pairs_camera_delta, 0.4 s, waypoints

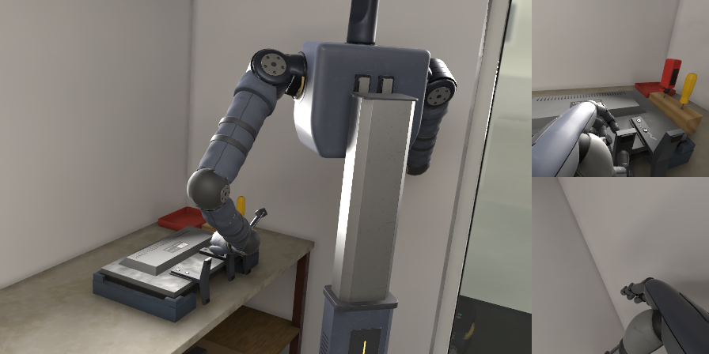R 142 -338 1817, -94 30 17, -2 -54 84, 96, tips 15 -12 123, 21 106 124, 4 106 125, -13 107 122, -28 104 102. L -107 220 1716, 13 50 85, 85 38 -36, 16, tips 17 -25 106, 17 -69 108, 6 -43 74, -10 -41 65, -21 -40 58. Base. Camera 794, 7 -96 -27

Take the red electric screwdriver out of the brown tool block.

R: position x=+0 y=+0 z=+0 | L: position x=-2 y=-40 z=-20 rotation rx=+0.3 ry=+1.9 rz=+0.7 thumb thumb_x=+0 thumb_y=+1 thumb_z=+1 middle middle_x=+0 middle_y=+0 middle_z=+0 ring ring_x=+0 ring_y=+1 ring_z=+1 little little_x=+0 little_y=+1 little_z=+1 | base forward=+0 left=+0 turn_left=+0.0
